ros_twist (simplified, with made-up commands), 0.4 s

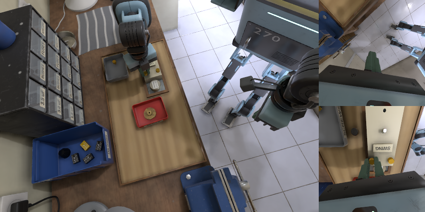R 453 -366 962, 1 0 -100, -91 42 -1, 14. L 425 55 1086, 0 0 -100, -100 -4 0, 0. Base. Camera 670 -50 1532, -22 -28 -93, -62 78 -9

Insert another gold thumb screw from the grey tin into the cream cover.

right_twist: {linear: {x: 0.001, y: 0.000, z: 0.000}, angular: {x: 0.03, y: 0.00, z: -2.22}}
right_gripper: {position: 0.010}
left_twist: {linear: {x: 0.000, y: 0.000, z: 0.000}, angular: {x: 0.00, y: 0.00, z: 0.00}}
left_gripper: {position: 0.000}
cmd_vel: {linear: {x: 0.000, y: 0.000}, angular: {z: 0.000}}
